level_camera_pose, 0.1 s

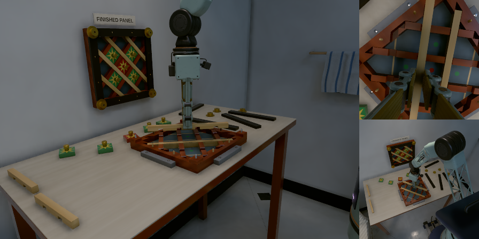R 19 279 885, -1 100 -1, 7 -1 -100, 15. Base. Camera 359, -1 29 96, 100 3 0
R505570471499600499507499400015 B500500500

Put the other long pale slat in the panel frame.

R505573471500600500507500400000
